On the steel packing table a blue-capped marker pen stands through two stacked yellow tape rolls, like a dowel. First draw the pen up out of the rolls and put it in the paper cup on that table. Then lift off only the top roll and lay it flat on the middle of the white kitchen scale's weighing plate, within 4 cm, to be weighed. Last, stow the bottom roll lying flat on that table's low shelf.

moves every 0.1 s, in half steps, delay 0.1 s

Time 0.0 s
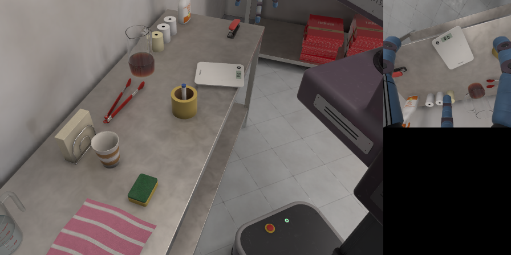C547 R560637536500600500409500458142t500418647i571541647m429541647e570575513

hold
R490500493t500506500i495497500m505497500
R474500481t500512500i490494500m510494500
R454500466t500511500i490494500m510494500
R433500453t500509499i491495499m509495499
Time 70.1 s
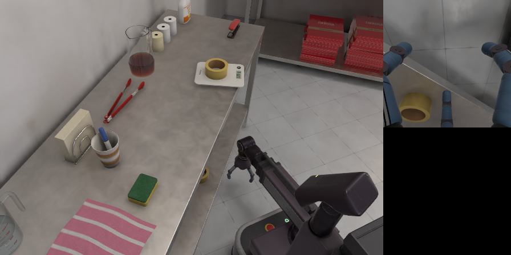C547 R566855502500600500482500402115t500434647i557533647m443532647e578793480

done
